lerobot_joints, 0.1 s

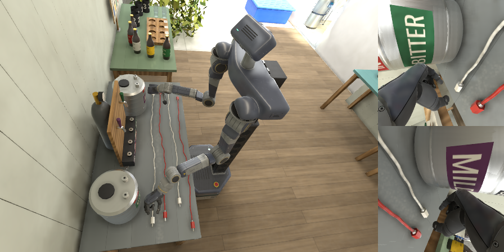R joints 5 3 12 85 -33 -44 -20, 469 -430 816, -5 -71 -71, 100 0 -7, 19, tips 15 23 124, 15 71 125, 6 44 75, -10 40 66, -22 39 60. L joints 41 9 -20 81 -24 -41 -28, 483 477 818, -3 71 -70, -100 3 7, 19, tips 15 -23 124, 15 -71 125, 6 -44 74, -10 -40 66, -21 -39 59. Torso joints 649. Base. Camera 458 699 1913, -17 -57 -80, -98 12 13
{"right_j1.pos": 5.2, "right_j2.pos": 3.4, "right_j3.pos": 11.9, "right_j4.pos": 85.5, "right_j5.pos": -33.3, "right_j6.pos": -44.4, "right_j7.pos": -19.7, "right_grip.pos": 20, "right_thumb_x.pos": 14.9, "right_thumb_y.pos": 23.0, "right_thumb_z.pos": 124.4, "right_index_x.pos": 15.2, "right_index_y.pos": 70.7, "right_index_z.pos": 125.2, "right_middle_x.pos": 6.3, "right_middle_y.pos": 43.6, "right_middle_z.pos": 74.5, "right_ring_x.pos": -10.1, "right_ring_y.pos": 40.2, "right_ring_z.pos": 66.4, "right_little_x.pos": -21.6, "right_little_y.pos": 39.0, "right_little_z.pos": 59.9, "left_j1.pos": 41.2, "left_j2.pos": 8.9, "left_j3.pos": -19.8, "left_j4.pos": 80.5, "left_j5.pos": -23.7, "left_j6.pos": -41.4, "left_j7.pos": -28.2, "left_grip.pos": 20, "left_thumb_x.pos": 14.9, "left_thumb_y.pos": -22.7, "left_thumb_z.pos": 124.3, "left_index_x.pos": 15.2, "left_index_y.pos": -70.7, "left_index_z.pos": 125.2, "left_middle_x.pos": 6.3, "left_middle_y.pos": -43.6, "left_middle_z.pos": 74.4, "left_ring_x.pos": -9.9, "left_ring_y.pos": -39.9, "left_ring_z.pos": 66.4, "left_little_x.pos": -20.9, "left_little_y.pos": -38.9, "left_little_z.pos": 59.2, "t1.pos": 648.5, "forward.pos": 0.0, "left.pos": 0.0, "turn_left.pos": 0.0}

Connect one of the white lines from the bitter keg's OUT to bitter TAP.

{"right_j1.pos": 6.0, "right_j2.pos": 4.1, "right_j3.pos": 12.6, "right_j4.pos": 82.4, "right_j5.pos": -33.6, "right_j6.pos": -41.7, "right_j7.pos": -19.7, "right_grip.pos": 20, "right_thumb_x.pos": 15.2, "right_thumb_y.pos": 23.5, "right_thumb_z.pos": 124.0, "right_index_x.pos": 15.4, "right_index_y.pos": 70.9, "right_index_z.pos": 124.9, "right_middle_x.pos": 6.6, "right_middle_y.pos": 43.3, "right_middle_z.pos": 73.9, "right_ring_x.pos": -10.1, "right_ring_y.pos": 40.2, "right_ring_z.pos": 66.5, "right_little_x.pos": -21.2, "right_little_y.pos": 38.9, "right_little_z.pos": 59.6, "left_j1.pos": 41.6, "left_j2.pos": 9.5, "left_j3.pos": -19.4, "left_j4.pos": 77.5, "left_j5.pos": -24.0, "left_j6.pos": -38.8, "left_j7.pos": -27.8, "left_grip.pos": 20, "left_thumb_x.pos": 15.2, "left_thumb_y.pos": -23.4, "left_thumb_z.pos": 124.0, "left_index_x.pos": 15.4, "left_index_y.pos": -70.9, "left_index_z.pos": 124.9, "left_middle_x.pos": 6.7, "left_middle_y.pos": -43.4, "left_middle_z.pos": 73.9, "left_ring_x.pos": -9.9, "left_ring_y.pos": -40.0, "left_ring_z.pos": 66.6, "left_little_x.pos": -21.4, "left_little_y.pos": -38.9, "left_little_z.pos": 59.8, "t1.pos": 648.4, "forward.pos": 0.0, "left.pos": 0.0, "turn_left.pos": 0.0}
